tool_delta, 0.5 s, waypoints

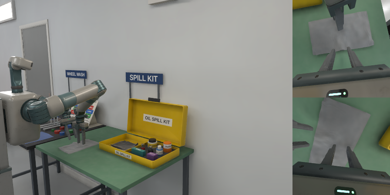R -529 655 1855, -1 100 3, 88 3 -47, 42. L -621 642 1940, 31 91 -28, -67 0 -74, 46. Base. Camera 697, 0 16 99, 100 1 0

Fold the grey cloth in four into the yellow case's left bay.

R498510495507503455504 L500500500 B500500500
